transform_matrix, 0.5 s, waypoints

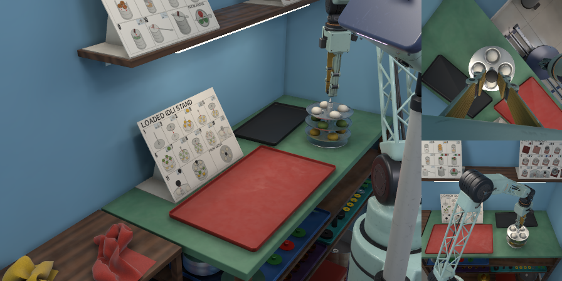R 456 -565 1053, 0 0 -100, -60 80 0, 36. Camera -175 1226 1715, 51 -74 -43, -83 -56 -2
matrix: -0.801 -0.598 0.000 0.456 -0.598 0.801 0.000 -0.565 0.000 0.000 -1.000 1.053; gripper: 0.036

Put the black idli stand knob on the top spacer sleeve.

matrix: -0.801 -0.598 -0.001 0.455 -0.598 0.801 0.000 -0.565 0.000 0.001 -1.000 1.043; gripper: 0.026
